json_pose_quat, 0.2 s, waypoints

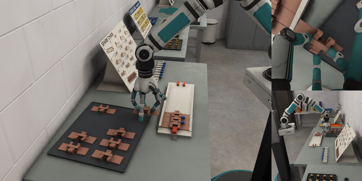R 617 -43 64, -3 8 -100, 77 -63 -7, 41, tips 0 -28 146, 101 -33 138, 17 25 146, -16 22 145, -103 -34 138. Base. Camera 764 912 703, -9 -86 -50, -99 11 -2
{"arm": {"position": [0.617, -0.043, 0.064], "rotation": [0.041, -0.902, -0.429, -0.003], "gripper": 0.041, "thumb": [0.000, -0.028, 0.146], "index": [0.101, -0.033, 0.138], "middle": [0.017, 0.025, 0.146], "ring": [-0.016, 0.022, 0.145], "little": [-0.103, -0.034, 0.138]}, "base": [0.000, 0.000, 0.000]}

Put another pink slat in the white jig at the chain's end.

{"arm": {"position": [0.555, -0.058, 0.063], "rotation": [0.061, -0.896, -0.439, 0.013], "gripper": 0.038, "thumb": [0.000, -0.027, 0.145], "middle": [0.016, 0.022, 0.145], "little": [-0.107, -0.035, 0.134]}}
